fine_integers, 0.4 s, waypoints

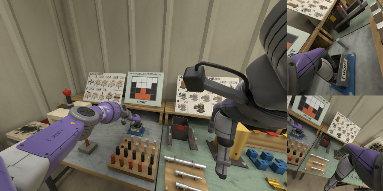R 407 -18 1103, 0 0 -100, 100 0 0, 96, tips 15 -12 123, 21 106 124, 4 106 125, -13 107 122. L 699 402 792, 17 16 -97, -79 61 -4, 9, tips 15 -30 124, 15 -64 126, 6 -43 74, -10 -40 66. Base. Camera 186 45 1281, 82 46 -34, 49 -87 0
40741,-1803,110315,22220,22198,16,9600,1495,-1205,12306,2111,10566,12423,395,10634,12532,-1255,10670,12162,69885,40213,79197,-12936,26052,1040,907,1534,-2952,12440,1524,-6427,12567,626,-4289,7367,-987,-4010,6574,0,0,0

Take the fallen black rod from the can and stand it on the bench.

40855,-1762,110295,22225,22201,-4,9600,1492,-1200,12307,2112,10562,12425,393,10631,12533,-1256,10666,12164,69845,40342,78730,-12998,26124,1178,218,1544,-3276,12351,1642,-5736,12581,625,-4328,7414,-986,-4019,6544,8,4,0
